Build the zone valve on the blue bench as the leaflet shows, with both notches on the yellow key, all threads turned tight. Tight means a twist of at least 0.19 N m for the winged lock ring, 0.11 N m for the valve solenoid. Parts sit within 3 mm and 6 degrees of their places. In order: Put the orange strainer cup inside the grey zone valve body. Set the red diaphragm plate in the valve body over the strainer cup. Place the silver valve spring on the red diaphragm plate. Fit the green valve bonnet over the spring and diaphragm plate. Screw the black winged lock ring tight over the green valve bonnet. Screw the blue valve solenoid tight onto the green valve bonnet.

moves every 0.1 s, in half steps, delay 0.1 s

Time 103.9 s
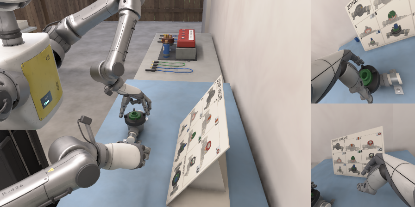C532 R485622380514564575598500482016t515528634i517574635m507547580r489544571e394586284 L476637453498600502405499470100t509508634i525394637m507389636r489457571e475524496

L500500504500376500500
L500502504500376500500
L500502504500378500500
L499500506499378502500e516540529
L499500506499378502500
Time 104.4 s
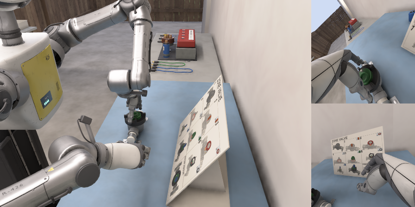C532 R485622381514564575598500482016t515528634i517574635m507547580r489544571e394586284 L477637453498600500493500400100t509508634i525394637m507389636r489457571e480535493

L499500506500378500500
L497500505498378499500i500495499
L495500504498378499500i500494498e501526582
L495500504497378501500
L495500504497378501500i500499500
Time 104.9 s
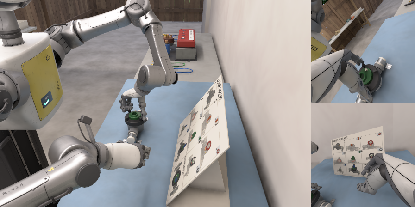C532 R485622381514564575598500482016t515528634i517574635m507547580r489544571e394586284 L476637454500600498585499448103t509508634i525390636m507389636r489457571e482542508

L495500504497378501500e475506605
L495500504498378499500
L495502502498384499500
L495508502496396498500
L496516503496422500500t501496500i500503500m500503500
